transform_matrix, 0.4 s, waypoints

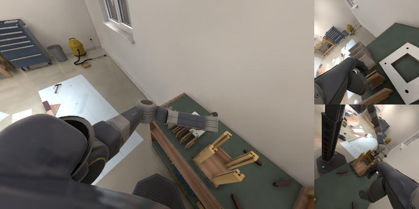R 282 -504 387, -1 0 -100, 15 99 0, 44, tips 15 17 124, 24 76 125, 6 76 125, -10 40 66, -21 39 59. L 493 -1 122, 0 -1 -100, -51 -86 1, 23, tips 15 -28 125, 23 -65 125, 6 -66 125, -10 -41 66, -22 -39 59. Base. Camera 104 29 753, 59 27 -76, 41 -91 0
right matrix: -0.988 0.153 -0.008 0.282 0.153 0.988 -0.002 -0.504 0.008 -0.004 -1.000 0.387; gripper: 0.044; thumb: 0.015 0.017 0.124; index: 0.024 0.076 0.125; middle: 0.006 0.076 0.125; ring: -0.010 0.040 0.066; little: -0.021 0.039 0.059
left matrix: 0.860 -0.510 0.000 0.493 -0.510 -0.860 -0.006 -0.001 0.003 0.005 -1.000 0.122; gripper: 0.023; thumb: 0.015 -0.028 0.125; index: 0.023 -0.065 0.125; middle: 0.006 -0.066 0.125; ring: -0.010 -0.041 0.066; little: -0.022 -0.039 0.059
base: 0.000 0.000 0.000

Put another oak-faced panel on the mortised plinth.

right matrix: -0.988 0.153 -0.009 0.282 0.153 0.988 -0.002 -0.504 0.008 -0.004 -1.000 0.387
left matrix: 0.860 -0.510 0.007 0.492 -0.510 -0.860 -0.001 -0.003 0.007 -0.003 -1.000 0.099; gripper: 0.007; thumb: 0.015 -0.037 0.125; index: 0.024 -0.057 0.125; middle: 0.006 -0.057 0.125; ring: -0.010 -0.040 0.065; little: -0.021 -0.039 0.059
